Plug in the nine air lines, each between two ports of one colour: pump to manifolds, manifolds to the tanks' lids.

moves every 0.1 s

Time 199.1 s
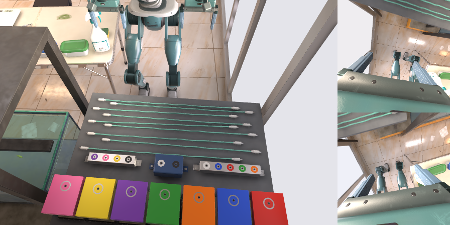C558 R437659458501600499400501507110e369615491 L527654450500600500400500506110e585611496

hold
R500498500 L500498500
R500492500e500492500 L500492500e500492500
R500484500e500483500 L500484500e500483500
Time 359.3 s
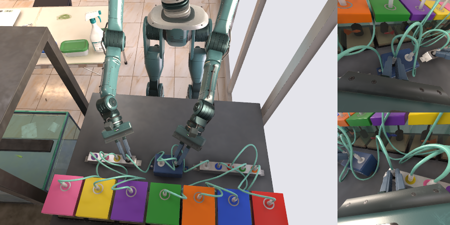C558 R458712333534558426409500459010e441667448 L503707326454557433418499557010e547662435

hold
hold
L500499501500500500500
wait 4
R500499500500500500512 L500499501500500500512
hold
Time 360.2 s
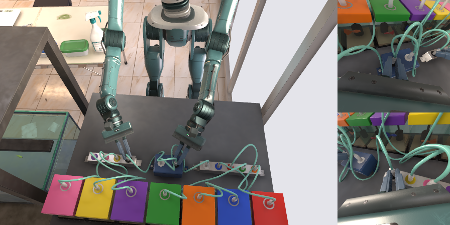C558 R458712333534558426409500459011e441667447 L503707326454557433417500556012e547662435

hold
hold
R499500503 L502500502500500500500
R496489511499500500500 L507490509
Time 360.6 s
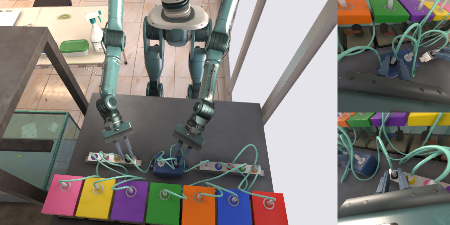C558 R458712333534558426409500459022e441667448 L503706327453557432417500556022e547662436

R493476519 L511477516
R493462519 L512462517
R494451516 L510451514
R493447516 L510447514
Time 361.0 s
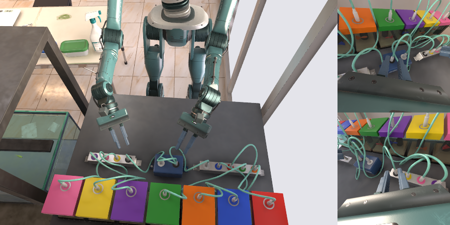C558 R456700339533557425409500459022e436671456 L507695333454557432417500556022e548668444

R492449520 L512448517
R490453526 L515453523
R488460529 L518459525e502507511
R489471526500499499500 L516470522
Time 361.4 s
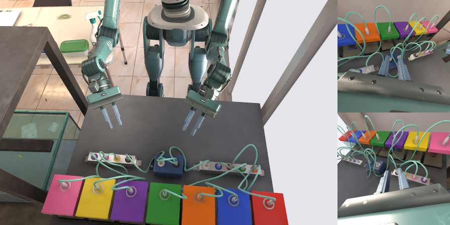C558 R451677350533557425409499459022e430672461 L514672342454557432417500556022e549671448

R493482518e494502510 L511481516500500501500
R496491509 L506491509
R499496504 L503496504500500500500
hold
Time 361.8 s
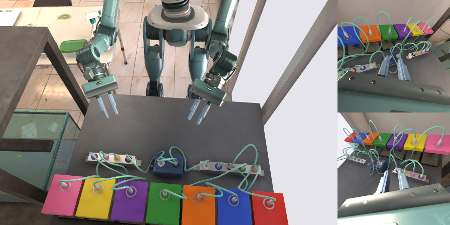C558 R448672355534557425409500459022e428673464 L517667347453557432417499556022e550672450

hold
hold
R500500500
hold
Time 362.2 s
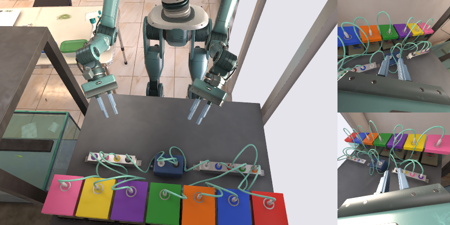C558 R448672355534557425409500459022e428673464 L517667347453557432417499556022e550672449

hold
hold
hold
hold
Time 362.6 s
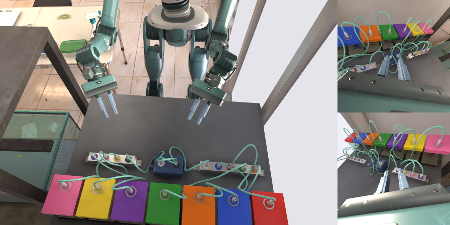C558 R448672355534557425409500459022e428673464 L517667347453557432417499556022e550672449

done
